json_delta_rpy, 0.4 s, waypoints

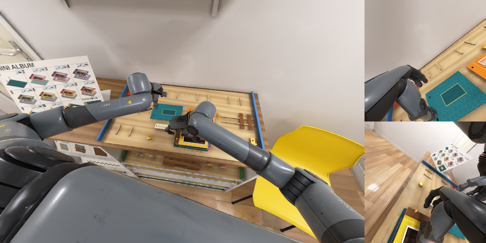R 417 147 53, 1 0 -100, 1 100 0, 19, tips 17 21 107, 26 69 109, 6 44 75, -13 40 67. L 541 298 115, 0 0 -100, -98 -20 0, 67, tips 17 -5 124, 27 -88 125, 6 -89 125, -16 -89 121. Base. Head 19 56. Camera 118 23 645, 53 18 -83, 32 -95 0

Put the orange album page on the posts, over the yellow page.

{"right": {"position": {"x": 34.0, "y": -49.2, "z": 49.1}, "rotation": {"roll": 0.0, "pitch": 0.1, "yaw": 0.0}, "grip": 0.17, "thumb": {"thumb_x": 0.0, "thumb_y": 2.3, "thumb_z": 0.0}, "index": {"index_x": -0.1, "index_y": 0.1, "index_z": 0.0}, "middle": {"middle_x": 0.0, "middle_y": 0.1, "middle_z": -0.6}, "ring": {"ring_x": -0.1, "ring_y": -0.1, "ring_z": -0.3}}, "left": {"position": {"x": 0.5, "y": -1.4, "z": -0.1}, "thumb": {"thumb_x": 0.0, "thumb_y": -0.3, "thumb_z": 0.0}, "index": {"index_x": 0.5, "index_y": -0.1, "index_z": 0.0}, "middle": {"middle_x": 0.0, "middle_y": 0.7, "middle_z": -0.1}, "ring": {"ring_x": -0.3, "ring_y": -0.2, "ring_z": 0.0}}, "head": {"pan": 0.2, "tilt": -0.1}}
